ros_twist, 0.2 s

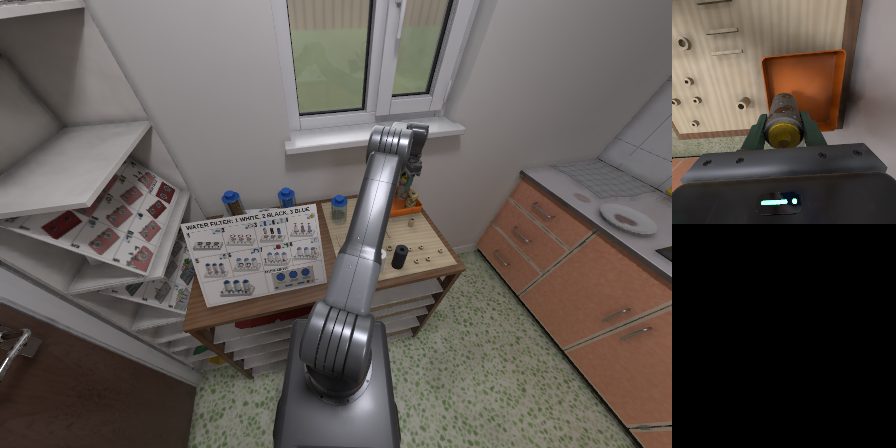R 750 -280 166, -1 0 -100, 97 25 0, 45. Base. Camera -86 1 777, 69 2 -72, 2 -100 0

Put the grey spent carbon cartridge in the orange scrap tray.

twist: {linear: {x: 0.002, y: 0.002, z: -0.175}, angular: {x: 0.00, y: 0.00, z: 0.00}}
gripper: {position: 0.035}
cmd_vel: {linear: {x: 0.000, y: 0.000}, angular: {z: 0.00}}
